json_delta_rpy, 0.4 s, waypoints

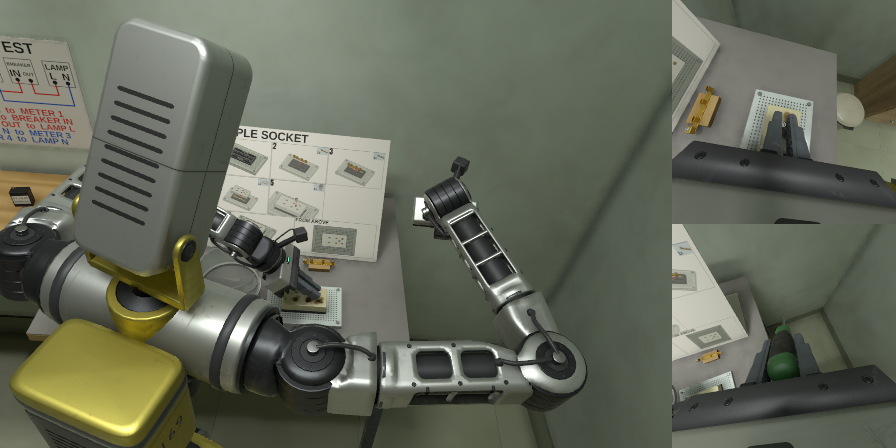R 509 -319 256, 64 -1 -77, 16 -98 14, 29. L 397 -98 59, 24 -66 -71, -94 -33 0, 8. Base. Camera -283 -329 925, 71 21 -68, 35 -93 8

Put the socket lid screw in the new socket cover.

{"right": {"position": {"x": -0.4, "y": 0.2, "z": 0.1}, "rotation": {"roll": 0.0, "pitch": -0.1, "yaw": 0.0}, "grip": 0.00}, "left": {"position": {"x": 13.9, "y": 129.5, "z": 46.7}, "rotation": {"roll": -0.2, "pitch": 0.1, "yaw": 10.1}, "grip": 0.00}}
